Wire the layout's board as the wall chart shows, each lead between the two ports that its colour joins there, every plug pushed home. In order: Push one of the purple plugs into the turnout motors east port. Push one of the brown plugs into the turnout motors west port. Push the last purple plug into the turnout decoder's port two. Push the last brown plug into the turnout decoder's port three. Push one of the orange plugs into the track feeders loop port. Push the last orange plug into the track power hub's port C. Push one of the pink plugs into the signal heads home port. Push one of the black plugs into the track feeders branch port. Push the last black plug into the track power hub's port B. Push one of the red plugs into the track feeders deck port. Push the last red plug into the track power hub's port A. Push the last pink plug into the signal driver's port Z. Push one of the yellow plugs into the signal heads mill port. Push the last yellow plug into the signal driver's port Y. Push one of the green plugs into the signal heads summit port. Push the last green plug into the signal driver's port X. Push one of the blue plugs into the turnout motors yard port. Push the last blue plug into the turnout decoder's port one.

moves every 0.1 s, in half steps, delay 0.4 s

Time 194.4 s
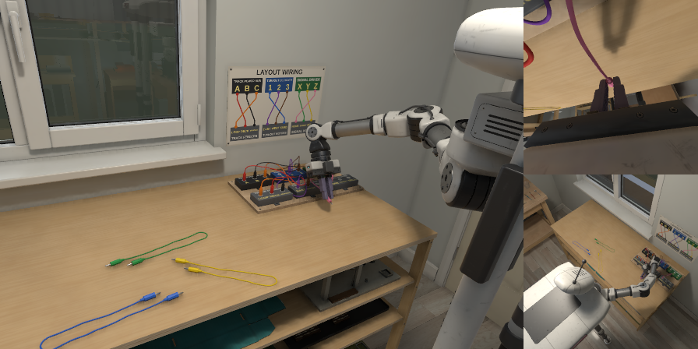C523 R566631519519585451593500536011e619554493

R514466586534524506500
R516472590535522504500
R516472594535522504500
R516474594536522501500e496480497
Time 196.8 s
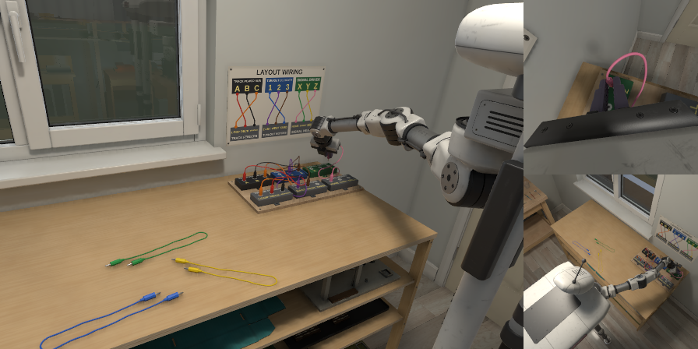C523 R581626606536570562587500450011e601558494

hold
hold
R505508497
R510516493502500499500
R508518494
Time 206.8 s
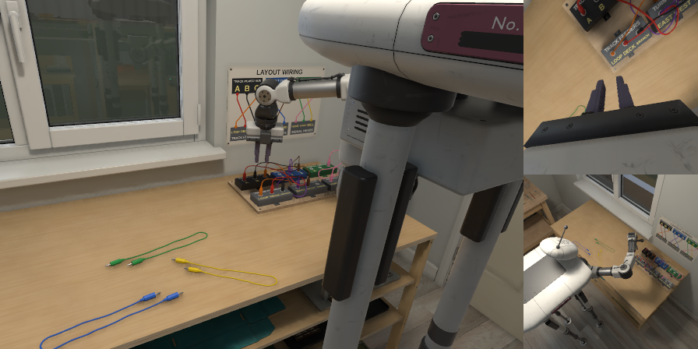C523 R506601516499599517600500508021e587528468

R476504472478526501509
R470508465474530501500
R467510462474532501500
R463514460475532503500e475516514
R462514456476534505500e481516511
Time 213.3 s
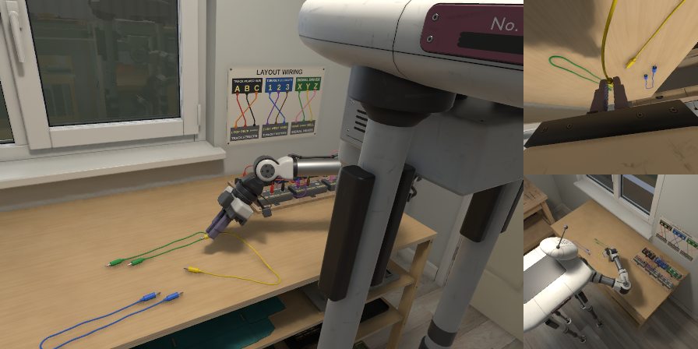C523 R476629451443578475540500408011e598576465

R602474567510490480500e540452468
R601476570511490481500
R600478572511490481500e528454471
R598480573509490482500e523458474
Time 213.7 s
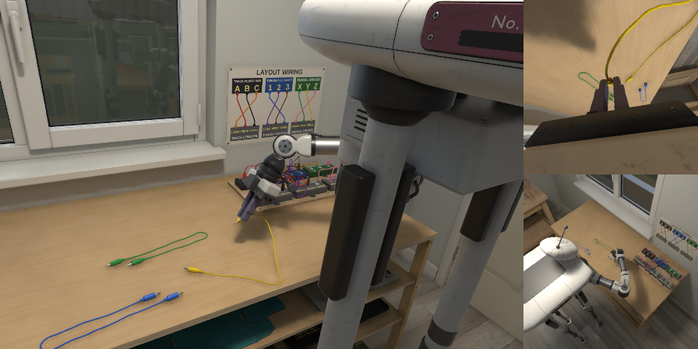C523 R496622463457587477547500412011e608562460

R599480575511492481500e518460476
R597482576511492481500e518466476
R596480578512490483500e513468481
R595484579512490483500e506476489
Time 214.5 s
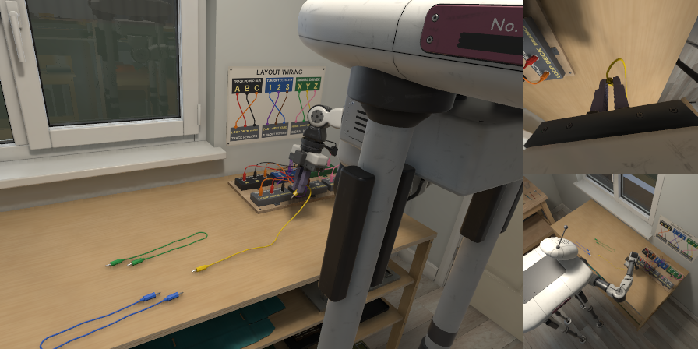C523 R537613493482598487559500419011e620546448

R586492590516490482500e492486506
R584492593516490482500e486488513
R580494595518490483500e483490517
R576498597518488483500e483498519
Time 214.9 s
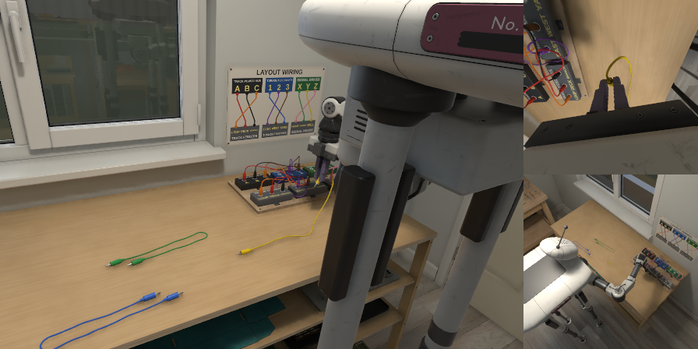C523 R556610510494600495564500423011e620542447

R576500601520488482500e480504523
R572502606522486481500e477508526
R566508608526486479500e475510527
R560514609527486478500e472516531
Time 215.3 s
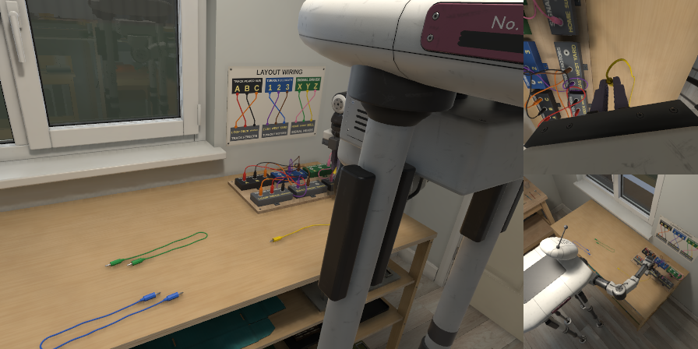C523 R573608529507600506569500428011e618540449

R552524606529484477500e474528530
R546530602529484477500e473530528
R534538592532482478500
R521544578532484478500
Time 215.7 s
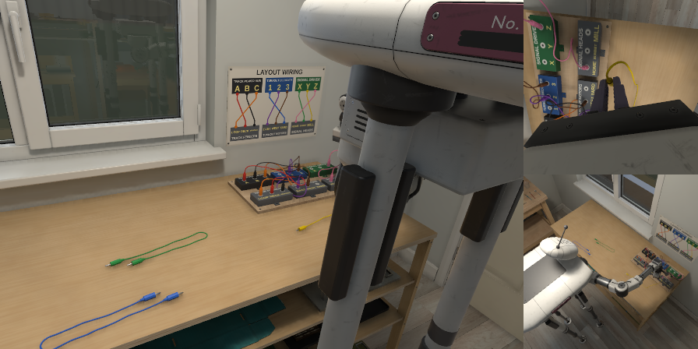C523 R588609550519596522576500435011e613541454

R511550557527486483500
R503550539521490488500
R499546522513492494500
R497538512508496498500
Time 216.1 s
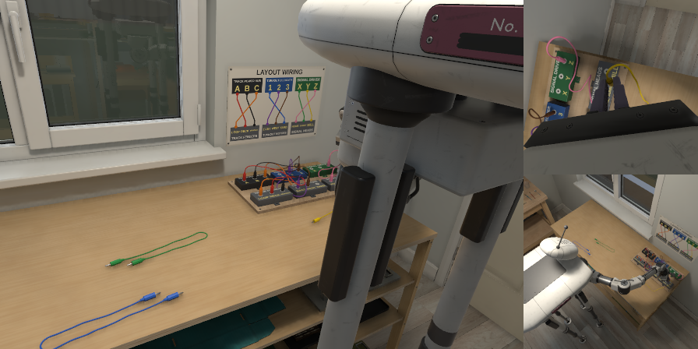C523 R597615570529586543583500444011e608547460

R498526505e495512504
R498514501
hold
hold
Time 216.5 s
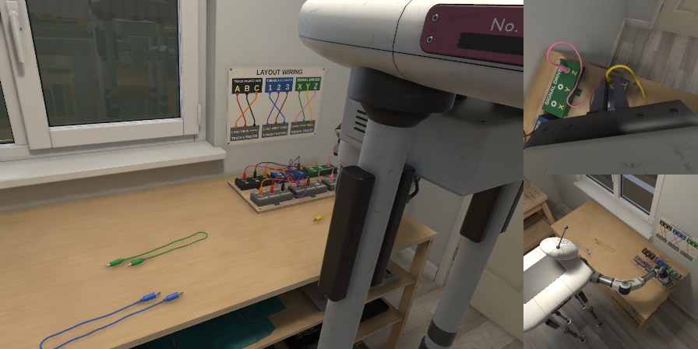C523 R598625577532577555586499450011e606554462

hold
hold
hold
R499508498501500497500
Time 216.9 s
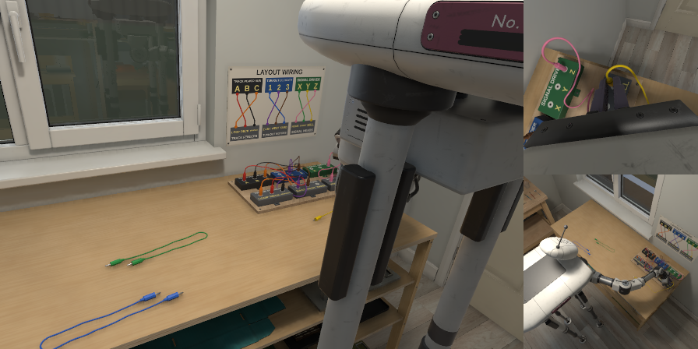C523 R598627577532577556586500450011e606556462

R498516496
R498518496501500497500
R499512498
R499510498
R500508500
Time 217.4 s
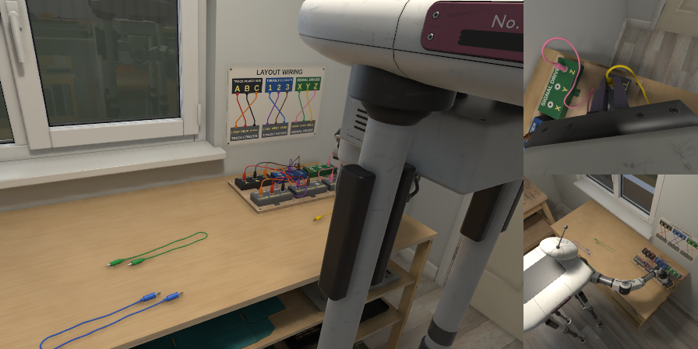C523 R598628577533576556586500450011e606556462

R500506500
hold
hold
R500508500
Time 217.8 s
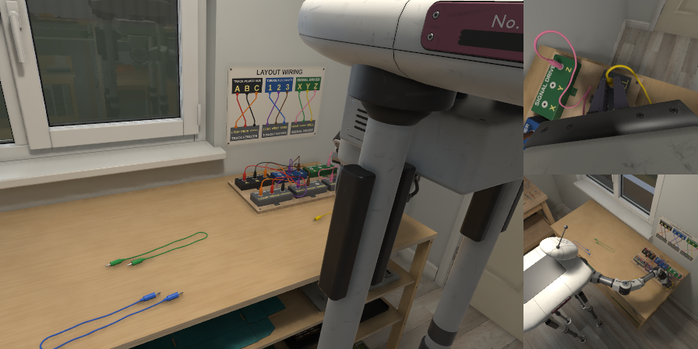C523 R598630576533576556586499450011e605558462

R500514500
R501518502
R501524502
R501524502
R501528502
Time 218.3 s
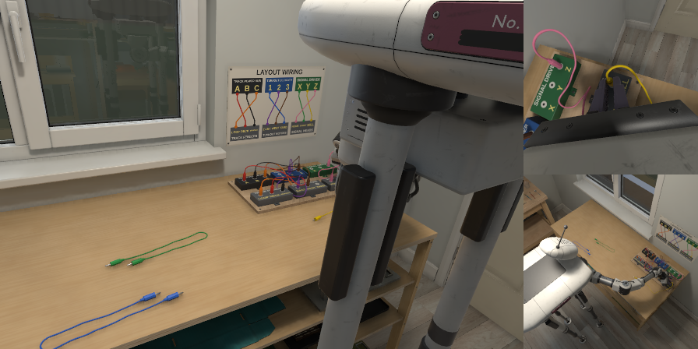C523 R598631577534575557586499450011e605558462

R501530502
hold
R500510500
R499502498e500488500
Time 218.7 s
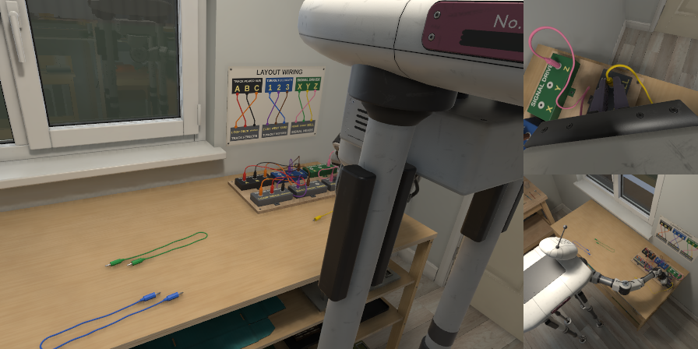C523 R598633577534575557586499450011e605560462

R499498498e500488500
R499496498
hold
hold
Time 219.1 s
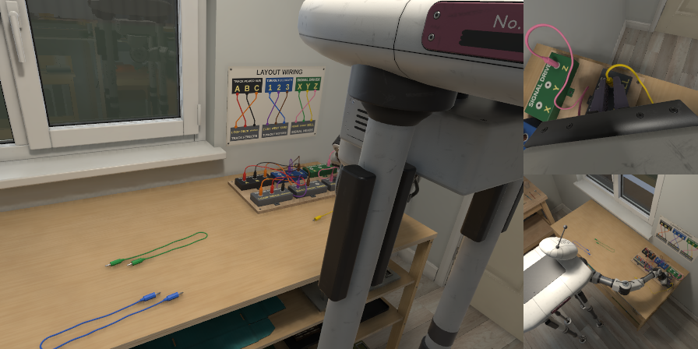C523 R598634577534575557586499450011e605561462

R499498498500500500510
R499500498
hold
R498498496
R497490493
R491478486
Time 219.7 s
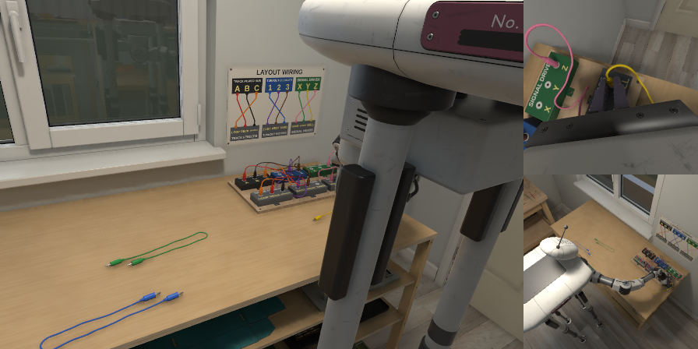C523 R598634577533575556586499450011e605559463

R482456471
R472440455498500501500e528450476
R465438448490502507500e521444479
R461446450479504512500
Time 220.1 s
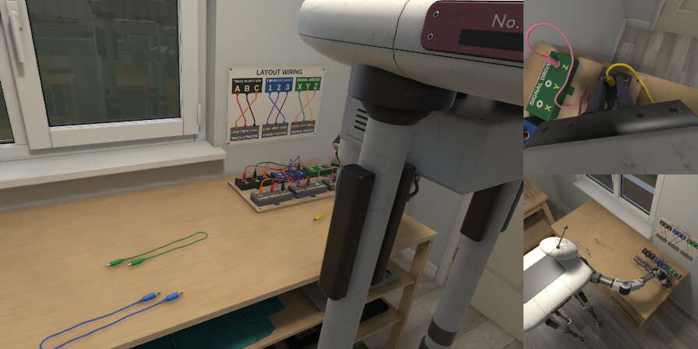C523 R597633576533576556586499450021e605559462

R461458454470506516500
R461468459465506521500
R460476461465506523500
R458480462465506523500
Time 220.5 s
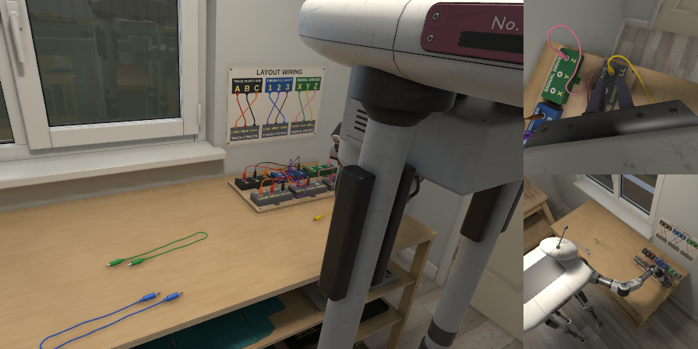C523 R592623568532577555586500449021e610550458

R455486461466506522500e481498516
R454490462466508522500e477500517
R454494464467508524500e476506520
R453498465467506524505
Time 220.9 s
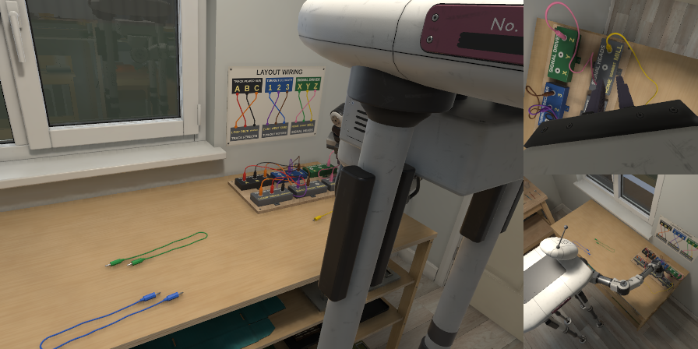C523 R585615559523591535584499446021e609546458

R453502465467506524500
R451504466467508524500
R453506467468508526500
R453508467468506526500
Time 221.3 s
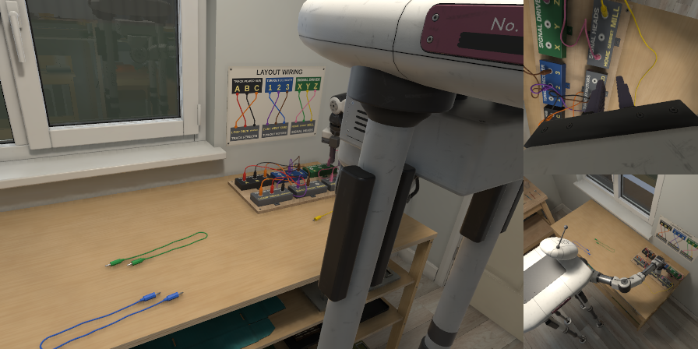C523 R575613552509599512581500442021e605546462

R455512466470506525500
R455514466470506525500e480530514
R462520465470508525500e480534514
R466524465471508527500e485540509
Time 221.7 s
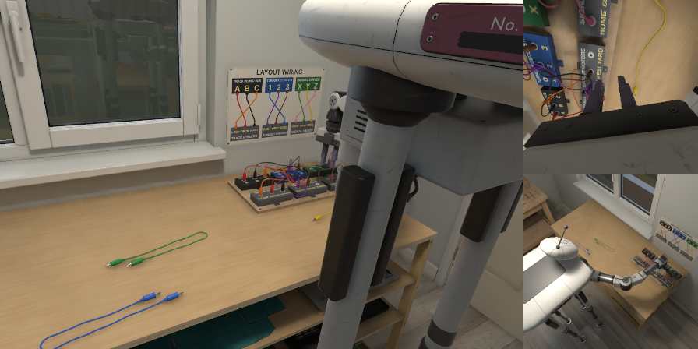C523 R566614545491599489578500437026e600551466

R470534465471508527500
R476538467471506527500
R484544470474506525500
R490550469479506521500
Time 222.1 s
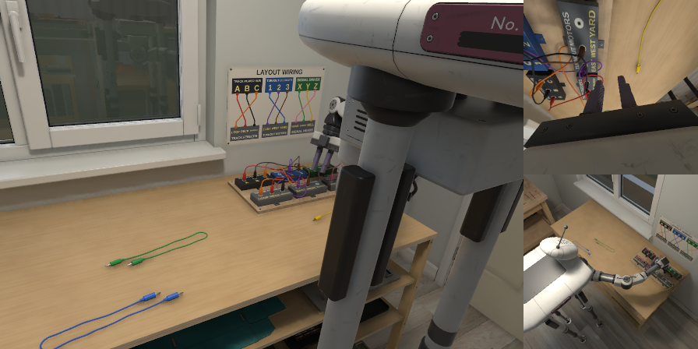C523 R557616537473591470575500434026e596558468

R498550472
R501544479495500504500
R501530488
R501518493
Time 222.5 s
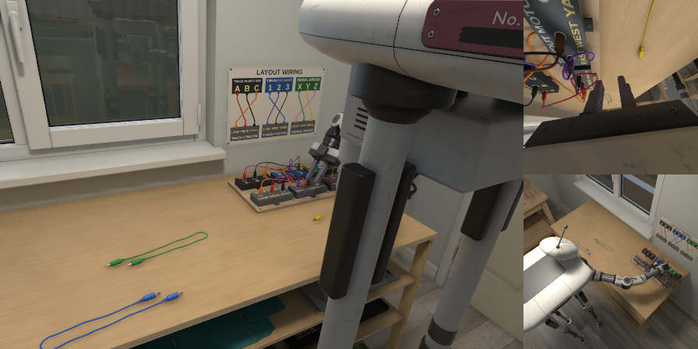C523 R552624531455577454572500430026e593568469

hold
R502502499
hold
hold
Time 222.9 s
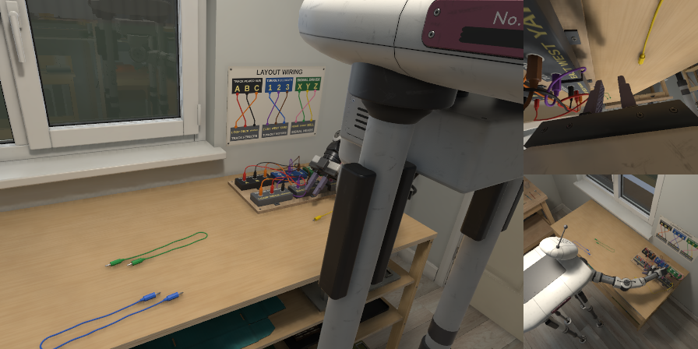C523 R551633526451572451571500429026e594575467

R505504482e526498485
R510506460e552504469
R517512437e572512451
R519516427e574514441
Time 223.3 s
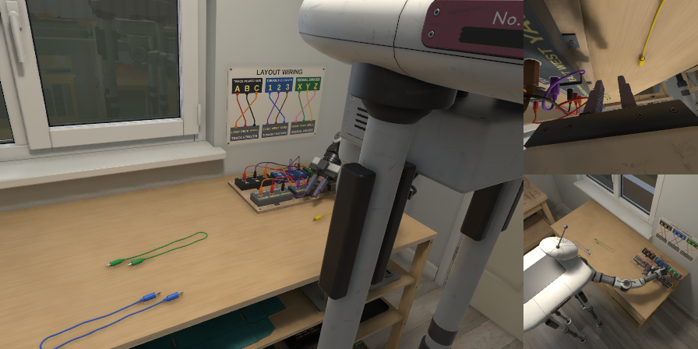C523 R551634526451572451571500429026e594576467

R520530429e562518444
R514538440
R509540463
R506534480
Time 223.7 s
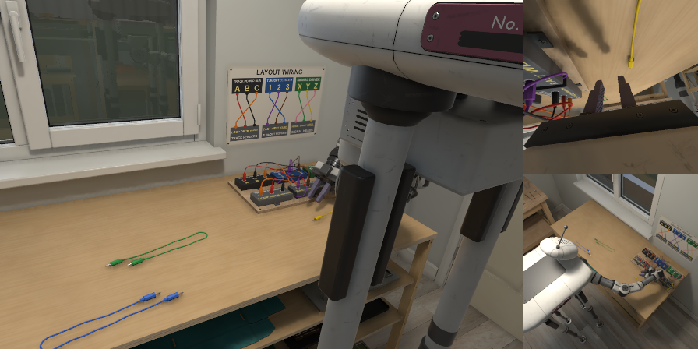C523 R554636517451572451571500429026e603576461

R501524493
R501516497
hold
hold
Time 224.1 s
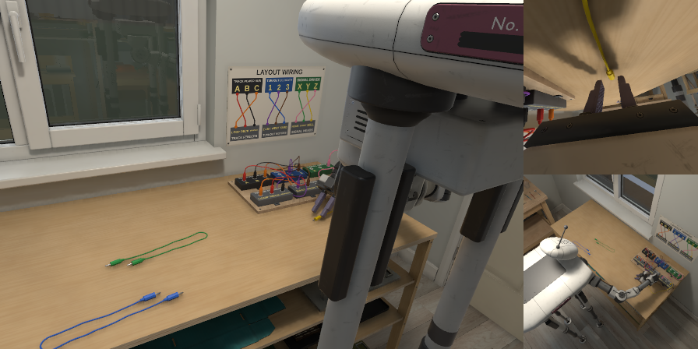C523 R556643506451572451571500429026e613581452

R503502501
R504502503500500500474
hold
hold
hold
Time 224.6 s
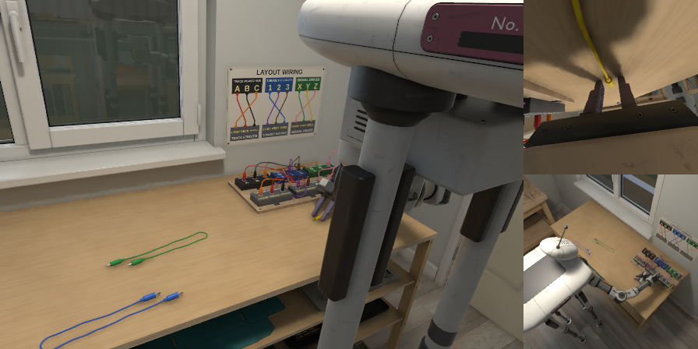C523 R557645506451572451571500429026e613583451

hold
R499500503
hold
R501492502
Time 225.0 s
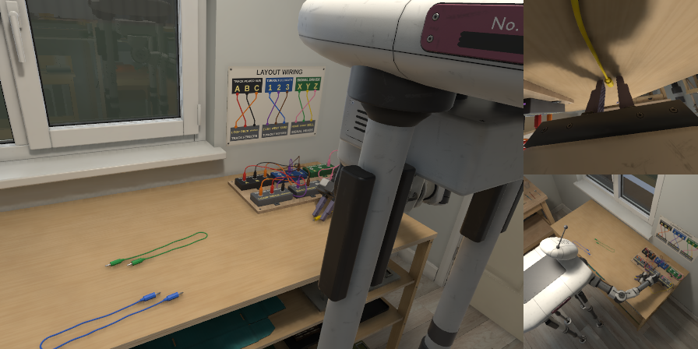C523 R557645506451572451571500429014e612583451

R501480502501498497500
R501462513507496492500
R502448523514494487500e504452514
R506440537522490481500e503434516
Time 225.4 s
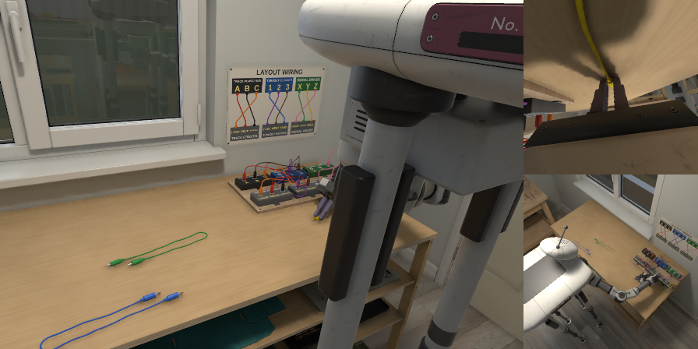C523 R557645506451572451571500429011e612583451

R509442547527488477500
R507448558528488476500
R510452568528488476500
R512454578531488477500
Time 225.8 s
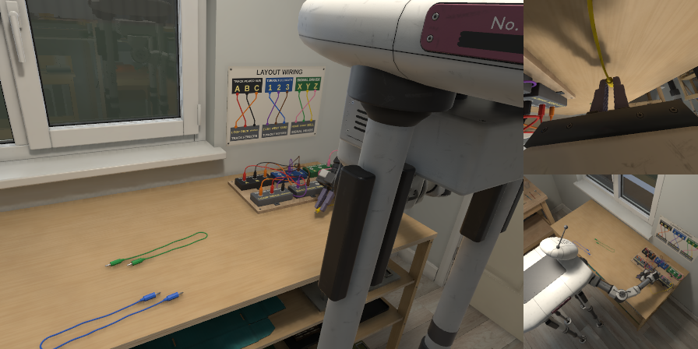C523 R558637510457578454573500432011e613577452

R514454586531488477500
R514460591531488477500e462452531
R515464597532488478500e457454531
R516468601535488479500
